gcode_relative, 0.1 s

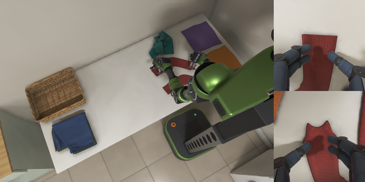R 487 -138 40, 0 0 -100, -70 72 0, 33, tips 0 -26 146, 12 24 146, -12 25 147. L 569 165 40, 0 0 -100, 98 21 0, 33, tips 0 26 146, 12 -24 146, -12 -25 147. Base. Camera -99 600 1560, 34 -12 -93, -41 -91 -3

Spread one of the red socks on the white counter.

T1 G91 G1 X-0.6 Y0.3 Z-4.9 A0.0 B0.0 C0.0 S33.6
T2 G91 G1 X-0.1 Y0.9 Z-5.2 A0.0 B0.0 C0.0 S33.4
